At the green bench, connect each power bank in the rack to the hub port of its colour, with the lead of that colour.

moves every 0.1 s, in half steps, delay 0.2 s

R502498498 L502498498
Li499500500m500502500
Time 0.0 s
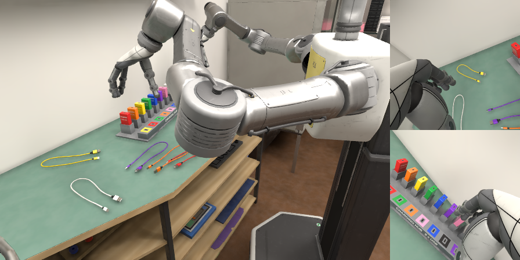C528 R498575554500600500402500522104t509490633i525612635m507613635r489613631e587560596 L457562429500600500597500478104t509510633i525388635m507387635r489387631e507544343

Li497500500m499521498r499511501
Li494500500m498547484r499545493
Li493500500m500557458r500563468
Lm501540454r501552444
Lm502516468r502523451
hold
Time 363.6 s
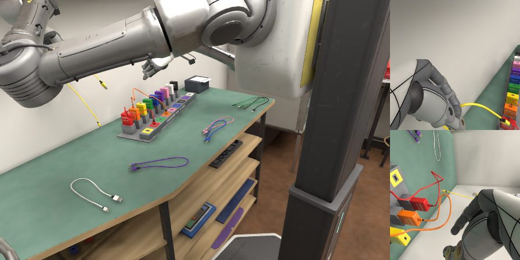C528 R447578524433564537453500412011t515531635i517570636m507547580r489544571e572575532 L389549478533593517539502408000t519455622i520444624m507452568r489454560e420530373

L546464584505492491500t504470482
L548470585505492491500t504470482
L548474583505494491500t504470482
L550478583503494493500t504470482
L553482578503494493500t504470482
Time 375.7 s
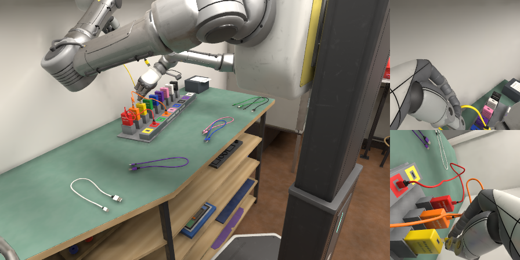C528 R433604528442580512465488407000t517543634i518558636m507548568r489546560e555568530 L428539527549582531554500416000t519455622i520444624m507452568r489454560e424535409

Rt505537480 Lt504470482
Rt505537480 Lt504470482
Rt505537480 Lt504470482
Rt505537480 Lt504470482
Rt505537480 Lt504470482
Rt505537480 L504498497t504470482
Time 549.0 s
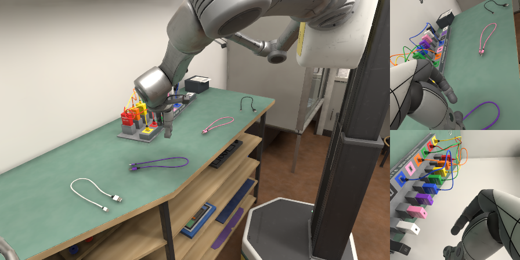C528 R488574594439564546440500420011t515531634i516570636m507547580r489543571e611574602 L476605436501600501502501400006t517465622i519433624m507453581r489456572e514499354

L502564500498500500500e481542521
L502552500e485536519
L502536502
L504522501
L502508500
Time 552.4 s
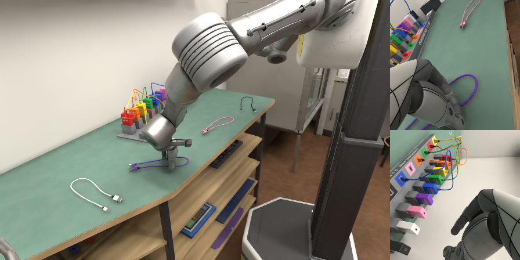C528 R488574594439564546440500420011t515531634i516570636m507547580r489543571e611574602 L476637437500600500498500400000t519455623i519442625m507454580r489456572e508523363

L502454502t504475486i505523484m500500496r500500497
L502448502t505466479i506530476r500500497
L504452501t505468479m500500497r500500497
L502462500t505467479m500500497r500500497
L502476500t505467479m500500497r500500497
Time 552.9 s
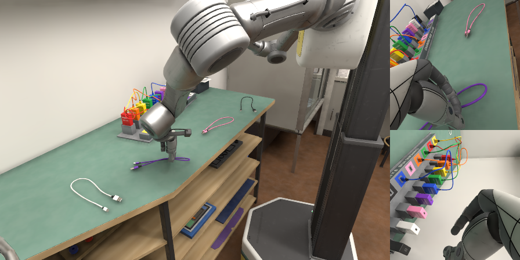C528 R488574594439564546440500420011t515531634i516570636m507547580r489543571e611574602 L476628436500600500498500400000t519454623i521444624m507453577r489456569e508515361

L502486502t505466480m500500497r500500497
L502494502t505466480m500500497r500499497
Lt505466480m500500497r500499497
Lt505466479m500500497r500499497
Lt505466479m500499497r500499498
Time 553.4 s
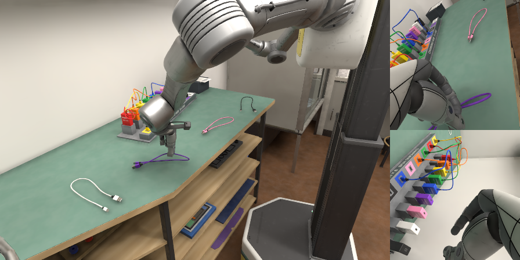C528 R488574594439564546440500420011t515531634i516570636m507547580r489543571e611574602 L476622436500600500498500400000t519455623i520444624m507453572r489456563e509512359

Lt505466479
L502498502t505466479m500499498r500498499
L503492506t505466479m500499499
L502486510502498500500t505466479
L499478518502496500500t505466479
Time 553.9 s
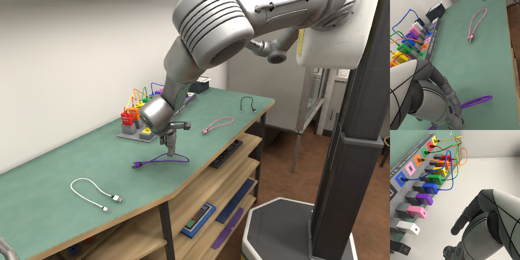C528 R488574594439564546440500420011t515531634i516570636m507547580r489543571e611574602 L476622436500600500498500400000t519454623i520444624m507452568r489454561e509512359

L498470525502496498500t505466479
L499460533501496496500t505466479e486478514
L499450541502494498500t505466479
L496440549502492498500t505466479
L495434554503492495500t505466479
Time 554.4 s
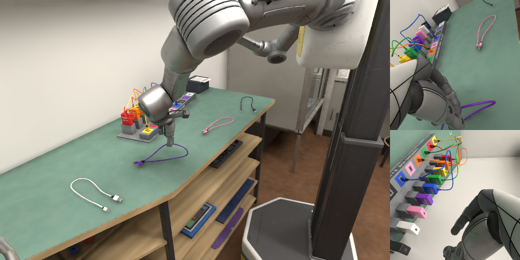C528 R488574594439564546440500420011t515531634i516570636m507547580r489543571e611574602 L475614443502600502502502400000t519454623i520444624m507451568r489453560e508508361

L494424562503490495500t505466479
L493418566503490495500t505466479
L493416568503490493500t505466479
L495418570503488493500t505466479
L497418569505488493500t505466479e481470532
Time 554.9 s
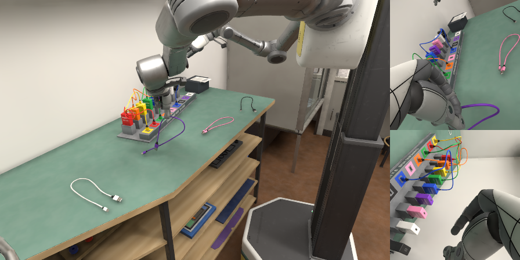C528 R488574594439564546440500420011t515531634i516570636m507547580r489543571e611574602 L473594460506600504511504401000t519454623i520444624m507451568r489453560e505500365

L501416567505486493500t505466479
L505416566505486493500t505466479
L507416566507484493500t505466479
L509416565507482491500t505466479
L513416565507482491500t505466479
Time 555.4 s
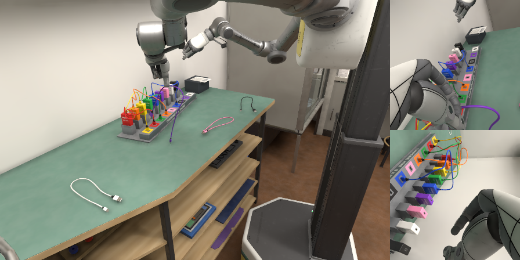C528 R488574594439564546440500420011t515531634i516570636m507547580r489543571e611574602 L473572479512599509524506403000t519454623i520444624m507451568r489453560e501492372

L515416564507482491500t505466479e485472535
L519418564507480491500t505466479
L521422567506480489500t505466479
L523428569508480489500t505466479
L526438571507480491500t505466479
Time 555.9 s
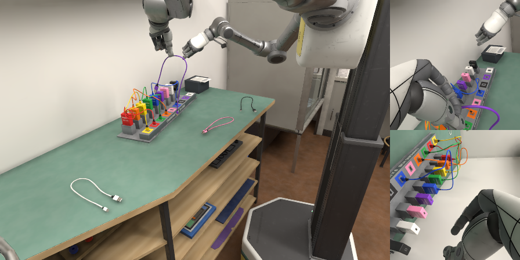C528 R488574594439564546440500420011t515531634i516570636m507547580r489543571e611574602 L476549497518597517542508410000t519454623i520444624m507451568r489453560e497485380

L528446574507480491500t505466479
L529456580507482491500t505466479e476496565
L532466584507482491500t505466479e475500573
L537476587507482493500t505466479
L539484589507484493500t505466479
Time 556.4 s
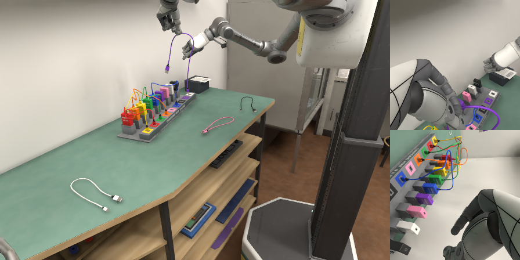C528 R488574594439564546440500420011t515531634i516570636m507547580r489543571e611574602 L482535517523594526557508418000t519454623i520444624m507451568r489453560e492482394

L539492591507484493500t505467479
L537498591505484493500t505467479e485518596
L526502583505484493500t505466480
L512502575507486493500t505466480
L494506562507486493500t505466480
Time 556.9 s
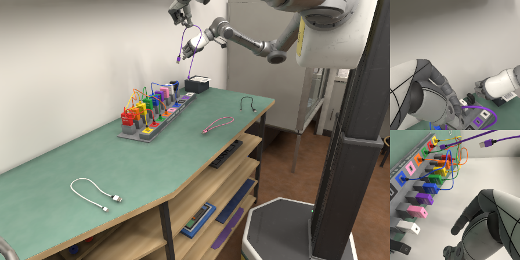C528 R488574594439564546440500420011t515531634i516570636m507547580r489543571e611574602 L493531545526590534571507430000t519455623i520445624m507451568r489453560e487485418

L478508550505486493500t505467479
L462510539505486493500t505467479
L446514529505486495500t505467479
L428516518505486495500t505466480e499524520
R501498496 L414516508505486495500t505466480e500516510
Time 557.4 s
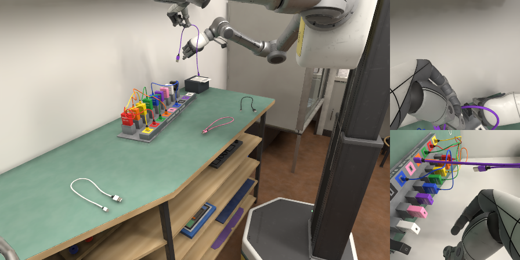C528 R488574594439564546440500420011t515531634i516570636m507547580r489543571e611574602 L488534561527587542580504440000t519454623i520445624m507451568r489453560e486491434

R496498488 L411518498505488495500t505467480
R489500480500498500500 L412516494505490495500t505467479
R478502465500496500500 L420514493504490497500t505467479
R468504453500494500500 L430512495504492497500t505467480
R460502440500492500500 L446508495504492497500t505467480
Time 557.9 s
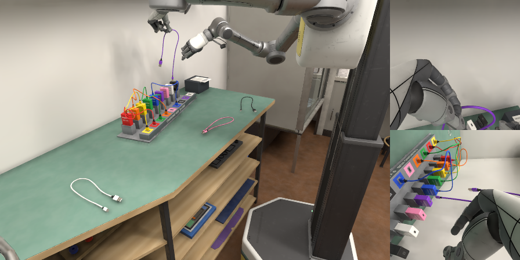C528 R486574591438565545441500419011t515531634i516570636m507547580r489543571e609575601 L464539564527584548586501449000t519454623i520445624m507451568r489453560e486496437

R454506430500490500500 L457506495t505467480e502502514
R452506427500490502500 L469504495502496500500t505467480
R452504427500490502500e441508461 L481500495502496500500t505467480
R457504434500492500500e446506464 L491500495t505467480
R464504443500492500500e453502471 Lt505467480
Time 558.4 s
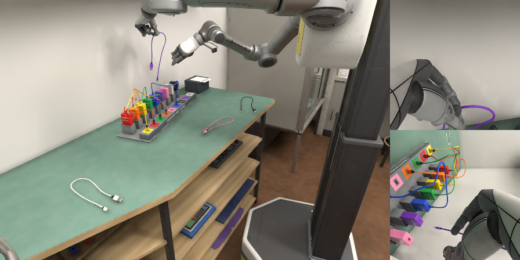C528 R473576574435564540447500415011t515531634i516570636m507547580r489543571e596577594 L451541564527582551589500453000t519454623i520445624m507451568r489453560e486498440

R475502458 Lt505467480
R485500472500496500500 Lt505467480
R493498485 Lt505467480
Lt505467480
Lt505467480
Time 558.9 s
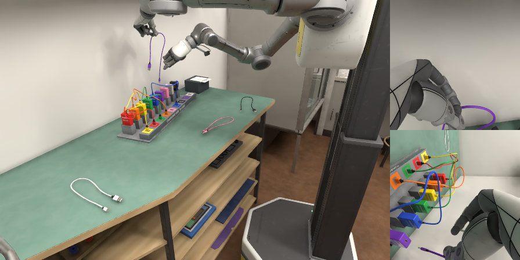C528 R465578562433565537452500412011t515531634i516570636m507547580r489543571e586578587 L450541564526582551589500454000t519454623i520445624m507451568r489453560e486499440

Lt505467480
Lt505467480
Lt505467480
Lt505467480
L503498495t505467480
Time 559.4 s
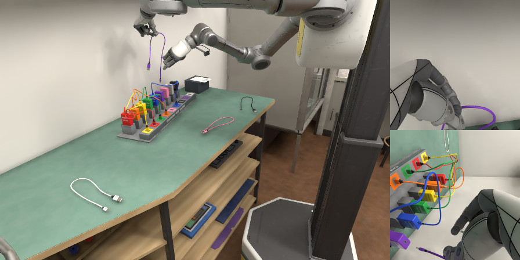C528 R465578562433565536452500412011t515531634i516570636m507547580r489543571e585578587 L450541564526582551589500454000t519454623i520445624m507451568r489453560e486499440

Lt505467480
Lt505467480
Lt505467480
Lt505467480
Re496506487 Lt505467480
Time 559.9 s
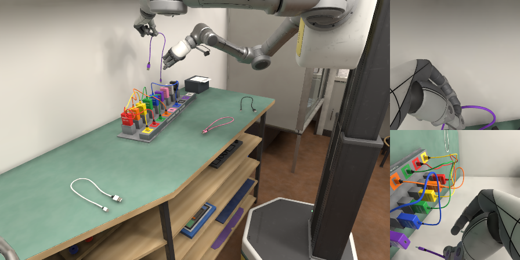C528 R465577562433565536452500412011t515531634i516570636m507547580r489543571e585578587 L450541564526582551589500454000t519454623i520445624m507451568r489453560e486499439

Re494522463 Lt505467480
Re491534443 Lt505467480
Re487534435 Lt505467480
Re486526441 Lt505467480
Lt505467480
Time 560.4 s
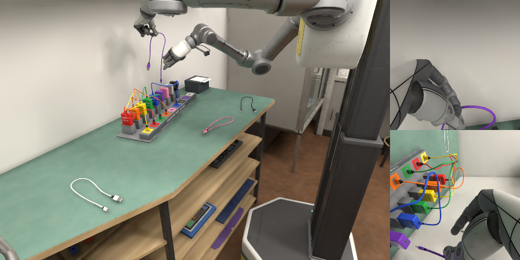C528 R465577562433565536453500412011t515531634i516570636m507547580r489543571e585582580 L450542564526582551589500454000t519454623i520445624m507451568r489453560e486499439

Lt505467480
Lt505467480
Lt505467480
Lt505467480
Lt505467480
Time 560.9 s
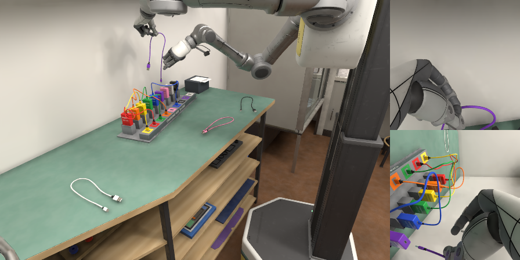C528 R465578562433565536452500412011t515531634i516570636m507547580r489543571e583585573 L450541564526582551589500454000t519454623i520445624m507451568r489453560e486499439

Lt505467480
Lt505467480
Lt505467480
Lt505467480
R502500500 Lt505467480
R502504502500496502500 Lt505467480
R501512506499490504500 Lt505467480
R500526512499480506500e516496524 Lt505467480
R499538516497472509500 Lt505467480
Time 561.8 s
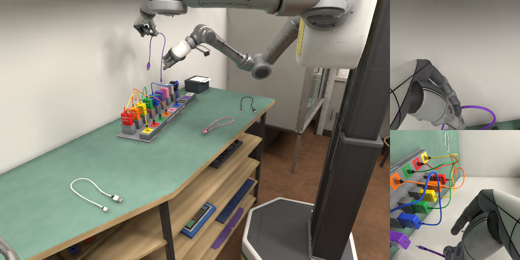C528 R465578562432564536453500411011t515531634i516570636m507547580r489543571e584585573 L450541563526582551589500454000t519454623i520445624m507451568r489453560e486499439

R497544521497470509500 Lt505467480
R498544523497470509500 Lt505467480
R491538520497474509500 Lt505467480
R484530515497480507500 Lt505467480
R477522508499488504500 Lt505467480
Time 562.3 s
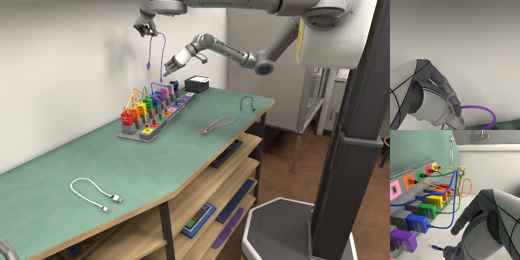C528 R463588566421559517476496403011t515531634i516570636m507547580r489543571e590583583 L450541564526582551589500454000t519454623i520445624m507451568r489453560e486499439

R474514502500494502500 Lt505467480
R478508500 Lt505467480
R486504498 Lt505467480
Lt505467480
R502498498 Lt505467480
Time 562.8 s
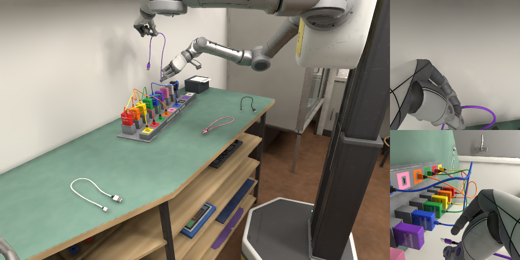C528 R457595569418557508486494401011t515531634i516570636m507547580r489543571e586579586 L450542564526582551589500454000t519454623i520445624m507451568r489453560e486499439

Lt505467480
Lt505467480
Lt505467480
Lt505467480
Lt505467480
R501498496 Lt505467480
Lt505467480
Lt505467480
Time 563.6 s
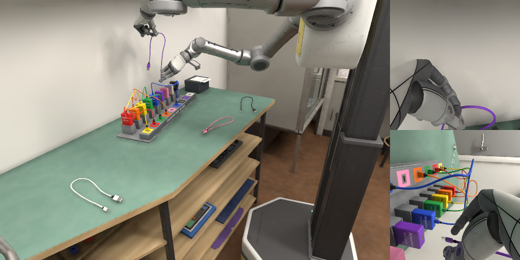C528 R456595569418557508486494401011t515531634i516570636m507547580r489543571e585578586 L450542564526582551589500454000t519454623i520445624m507451568r489453560e486499439

Lt505467480
Lt505467480
R500498498499500496500 Lt505467480
R500496498499500492500 Lt505467480
R500496500499500492500t500502500i500496500 Lt505467480
Rt501504500i501495500 Lt505467480
Ri501494500 Lt505467480
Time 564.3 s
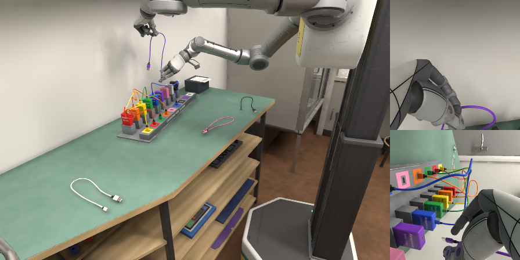C528 R456595569420560508486494401011t515531634i516570636m507547580r489543571e584577586 L450541564526582551589500454000t519454623i520445624m507451568r489453560e486499439

Rt501503500i501495500 Lt505467480
Rt500503501i500495500 Lt505467480
Ri500495500 Lt505467480
Rt501504500i501494500 Lt505467480
Rt501506500i501494500 Lt505467480
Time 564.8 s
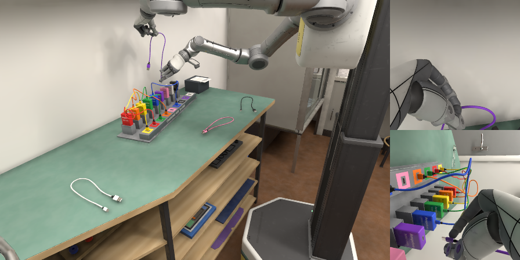C528 R456595569421561507486494401002t516536634i517562636m507547580r489543571e583577586 L450541564526582551589500454000t519454623i520445624m507451568r489453560e486499439

Rt501506500 Lt505467480
Rt501508498i501491497 Lt505467480
Rt502522491i504478490m500500497r500500497 Lt505467480
Rt505536482i507467481 Lt505467480
R499498496t506540478i508465478m500500496r500500497 L502498498t505467480
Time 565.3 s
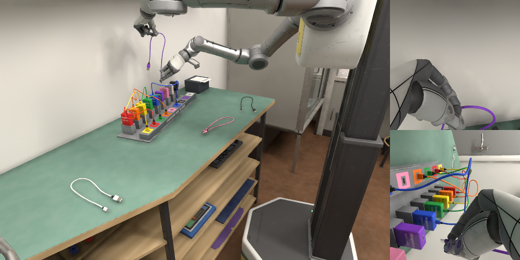C528 R456595569421561507486494401000t516538635i518555636m507547580r489543571e583577586 L450541564526582551589500454000t519454623i520445624m507451568r489453560e486499439

R499500496501502496500t505539479i508463478m500500497r500500497 L500502498t505467480
R495504497500506490500t505538480i508462477m500500497r500500497 L495506497t505467480
R493508495498510486500t504537480m500500497r500500497 L495510497t505467480
R489510496497512480500t504537481i508461477m500500497r500501497 L493512497t505467480
R487510496498514476500t504537481m500500497r500501497 L491514495t505467480
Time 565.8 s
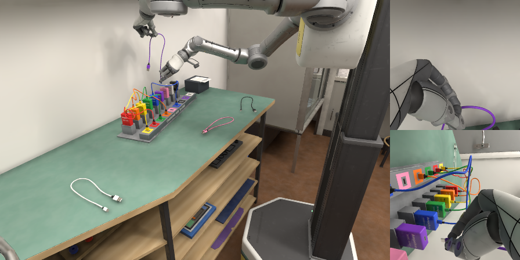C528 R455596569423563509484495401000t517542634i518556636m507548575r489543566e582576586 L450542564526582551589500454000t519454623i520445624m507451568r489453560e486499440

R487512496498516474500t504537481m500500497r500501497 L491516495t505467480
R487514494498516474500t504537481i508460476m500500497 L491516495t505467480
R487512494498514476500t504537481m500500497r500501498 L491514495t505467480
R487510496499512480500t504537481m500501498 L493512495t505467480
R491508495499510484500t504537481r500502499 L495510497t505467480
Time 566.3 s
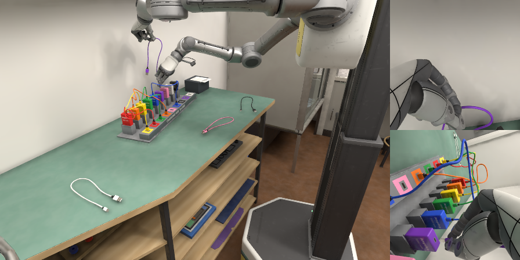C528 R451601568443580516469497405000t517542634i518556636m507548570r489545562e573573583 L446547563526582551589500454000t519454623i520445624m507451568r489453560e486502441

R495504497498508488500t504537481 L498506498t505467480
R500500498499504494500t504537481 L502502498t505467480
R502498498t504537481 Lt505467480
Rt504536481 Lt505467480
Rt504536481 Lt505467480
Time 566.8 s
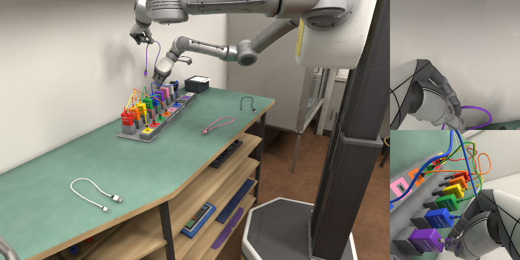C528 R450604568454587519462500408000t517542634i518556636m507549568r489547560e567569580 L445550563526582551589500454000t519454623i520445624m507451568r489453560e486504441

Rt504537481 Lt505467480
Rt504537481 Lt505467480
R502498500498500500500t504537481 Lt505467480
R502504502484500501500t504536481 L504502497t505467480
R502508502474498500500t504536481 L502506498t505467480
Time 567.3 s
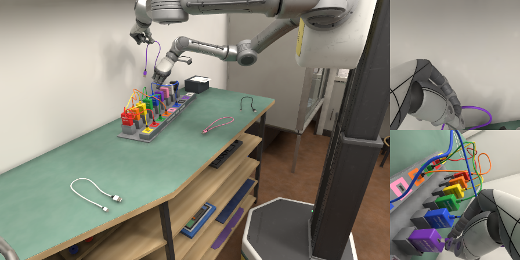C528 R450604568454587519462500407000t517542634i518556636m507549568r489547560e566569580 L445550563526582551589500454000t519454623i520445624m507451568r489453560e486504441

R500506502480498501500t504536481 Lt505467480
R498502500t504536481 L500502498t505467480
R498502498t504536481 L500500498t505467480
R498500498t504536481 L500498498t505467480
R496498501t504537481 L500498498t505467480
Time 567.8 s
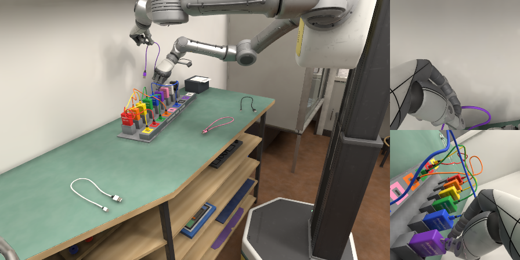C528 R449606568453588506463486408000t517541634i518556636m507549568r489547560e566569580 L444551563526582551589500454000t519454623i520445624m507451568r489453560e486505441

R496498501t504537481 Lt505467480
R500498498503498508500t504536481 L500500500t505467480
R504500497507496515500t504536481 Lt505467480
R508502497510498525500t504536481 L506498497t505467480
R511504494513498532500t504536481e542542487 L507498495t505467480
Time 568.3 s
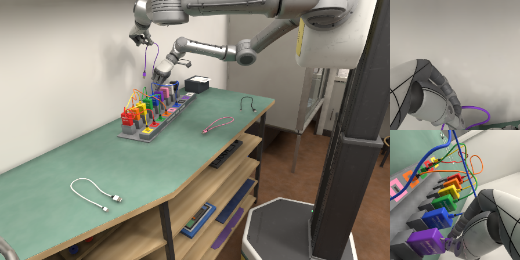C528 R448606569450586507464487408000t517541634i518556636m507549568r489547560e566569580 L443552564526582551589500454000t519454623i520445624m507451568r489453560e487505442

R513506494514500534500t504536481 L507500495t505467480
R511508494511500529500t504536481 L507500495t505467480
R508510497507492517500t504536481 L505502495t505467480
R506512499503486508500t504536481 L504504497t505467480
R502512498501496504500t504536482 L502506498t505467480
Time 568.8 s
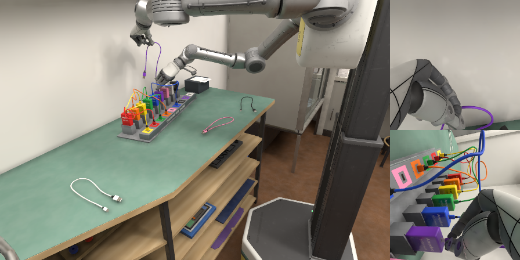C528 R450606568429569514469488406000t517542634i518556636m507549568r489547560e577579578 L445552563526582551589500454000t519454623i520445624m507451568r489453560e486505441

R502512498500506500500t504536482 Lt505467480
R502512498500506498500t504536482 L502502498t505467480
Rt504536482 Lt505467480
Rt504536482 Lt505467480
Rt504536482 Lt505467480
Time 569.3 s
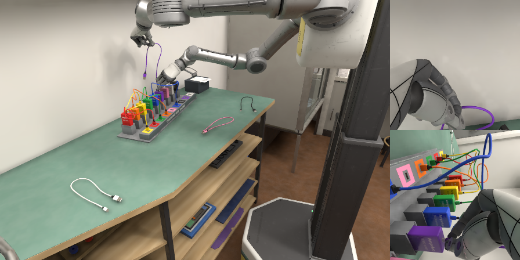C528 R450607568427567514471488405000t517542634i518557636m507549568r489547560e578579578 L445553563526582551589500454000t519454623i520445624m507451568r489453560e486506441

Rt504536482 Lt505467480
Rt504536482 Lt505467480
Rt504536482 Lt505467480
Rt504536482 L500498500t505467480
Rt504536482 Lt505467480
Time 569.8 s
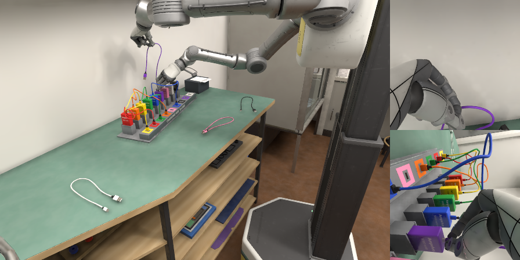C528 R450607568427567514471488405000t517542634i518557636m507549568r489547560e578579578 L445553563526582551589500454000t519454623i520445624m507451568r489453560e486506441

Rt504536482 L500500498t505467480
Rt504536482 Lt505467480
Rt504536482 Lt505467480
Rt504536482 Lt505467480
R502512500498498498500t504536482 Lt505467480
R502514500495494497500t503536482 Lt505467480
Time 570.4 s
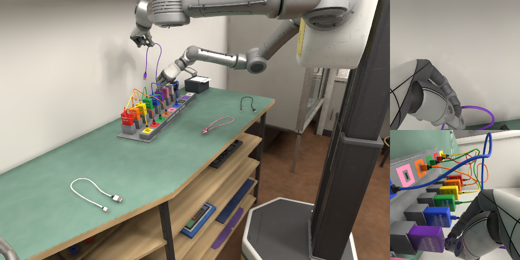C528 R450607568427567514471488405000t517542634i518557636m507549568r489547560e578579578 L445553563526582551589500454000t519454623i520445624m507451568r489453560e486506442

R502516502495494497500t503536482 Lt505467480
R502518502495496497500t503536482 Lt505467480
R502520500t503536482 Lt505467480
Rt504536482i509459475 Lt505467480
Rt503536482 Lt505467480
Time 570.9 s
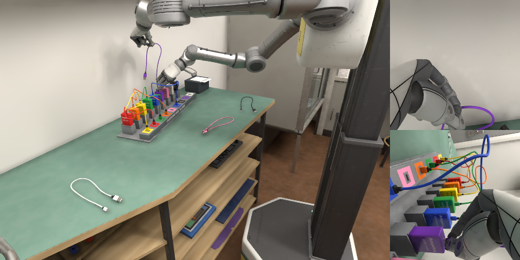C528 R450607568427568509474485405000t517542634i518557636m507549568r489547560e578578580 L445553563526582551589500454000t519454623i520445624m507451568r489453560e486506442

Rt504536482 Lt505467480
Rt503535482 Lt505467480
R502510498t503535482 Lt505467480
R502506498502502498500t503535482 Lt505467480
R500502498504502499500t501519493i504478491 Lt505467480
R501500496t500501500i500499500 Lt505467480
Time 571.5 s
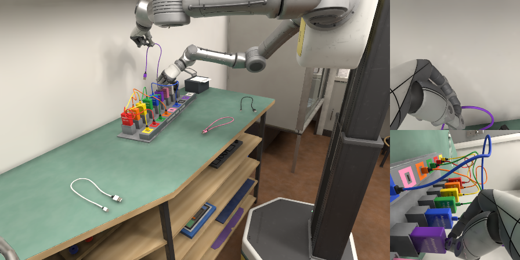C528 R450608568427568509474485405000t517542634i518557636m507549568r489547560e578578580 L445553563526582551589500454000t519454623i520445624m507451568r489453560e486506442

R501498496502502500500t500499500i500501500 Lt505467480
Lt505467480
Rt500501499i500501500 Lt505467480
Rt500501499i499502500 Lt505467480
Rt500497499i499507499m500500501 Lt505467480
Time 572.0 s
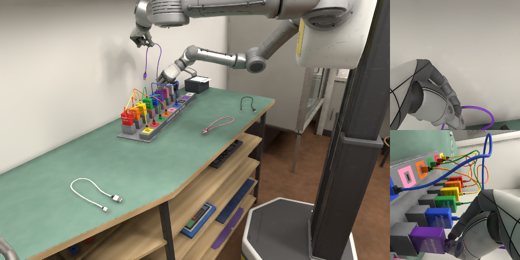C528 R450607568428568512472487405000t516538635i518557636m507549568r489547560e578579579 L444553563526582551589500454000t519454623i520445624m507451568r489453560e486506441

Rt499494499i498518499m500499506r500498505 Lt505467480
Rt498491500i498519497m500498508 Lt505467480
Rt499495501i499509500m500500505r500499506 L504498497t505467480
Rt500499501i500499501m500501504r500499506 Lt505467480
Rm500500502r500499505 Lt505467480
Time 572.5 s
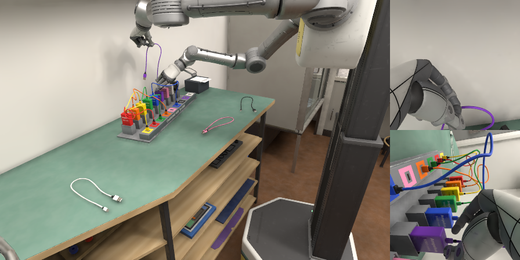C528 R450608568428568512472487405011t516532633i516571635m507547574r489545564e578579579 L444553563526582551589500454000t519454623i520445624m507451568r489453560e486506441

Rm499500502 Lt505467480
Ri500498500m499500502r500499502 Lt505467480
Rm500500502 Lt505467480
Rm500500502 Lt505467480
Rm500500502 Lt505467480
Lt505467480
Lt505467480
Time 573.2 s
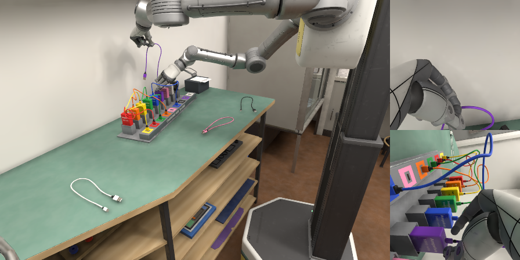C528 R450608568428568512472487405011t515531634i516570636m507547579r489543571e578579579 L444553563526582551589500454000t519454623i520445624m507451568r489453560e486506441

Lt505467480
Lt505467480
L506498497t505467480
Lt505467480
Lt505467480
Lt505467480
Lt505467480
R504498497 Lt505467480
R510494496 L506496501t505467480
R515490493 L509494507t505467480
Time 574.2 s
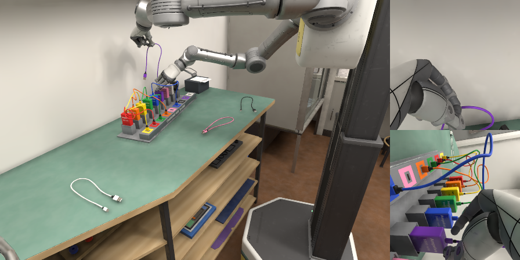C528 R450608568428568512472487405011t515531634i516570636m507547580r489543571e578579579 L445553563526582551589500454000t519454623i520445624m507451568r489453560e486506441

R525482490 L515494516t505467480
R534472484500500502500 L520492521t505467480e505492528
R540458481505504503500 L525490528t505467480e507490531
R543446479507508505500e514512498 L528488536t505467480e509498541
R539432475509510507500e522518488 L529490538t505467480
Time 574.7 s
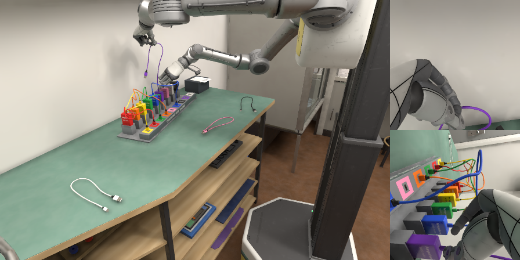C528 R455604566427568512472487405011t515531634i516570636m507547580r489543571e583581580 L447552567526582551589500454000t519454623i520445624m507451568r489453560e487505444

R531422477511514508500e511518480 L526488536t505467480
R519416481514516510500e494512477 L523490531t505467480
R508412485514516510500e480504477 L520492523t505467480
R498420490514516510500e470496479 L514494514t505467480
R493432493511514508500e467492483 L511494508t505467480
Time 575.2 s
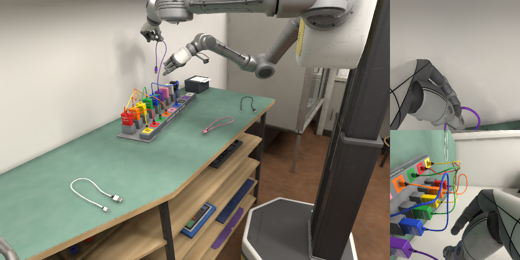C528 R464582561425560528461495408011t515531634i516570636m507547580r489543571e589586576 L454550578526582551589500454000t519454623i520445624m507451568r489453560e489504453

R493450493509510507500e471492486 L507496503t505467480
R495466497507506505500e478494491 Lt505467480
R498482498 Lt505467480
Lt505467480
Lt505467480
